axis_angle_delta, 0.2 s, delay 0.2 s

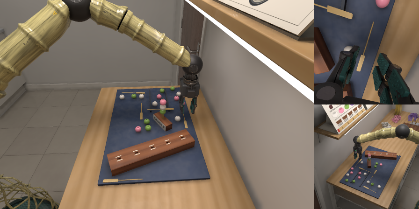R 599 -853 87, 0 0 -100, 32 -95 0, 40. Base. Camera -141 -918 647, 77 23 -59, 29 -96 0

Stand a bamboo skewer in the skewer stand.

position: -0.9 -0.1 -1.4; rotation: 0.16 0.12 -0.98 0.3; gripper: 1.8
base: 0.0 0.0 0.0
